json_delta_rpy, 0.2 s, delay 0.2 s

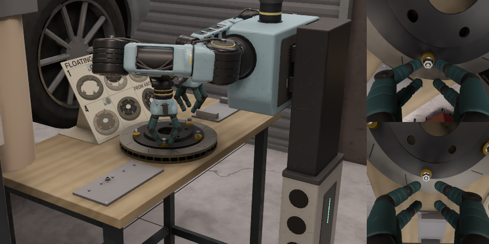R 388 -122 951, 1 -10 -99, 100 6 1, 20, tips 19 -18 131, 19 18 131, -19 19 131, -19 -18 131. L 339 110 916, -7 8 -99, -74 -67 0, 18, tips 19 17 131, 19 -17 131, -19 -17 131, -19 17 131. Base. Camera -565 1375 1546, 52 -78 -35, -84 -55 0

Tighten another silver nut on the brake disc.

{"right": {"position": {"x": 0.3, "y": -0.2, "z": -17.0}}, "left": {"position": {"x": -0.6, "y": -1.5, "z": -0.5}, "rotation": {"roll": 0.0, "pitch": 0.0, "yaw": 6.4}}}
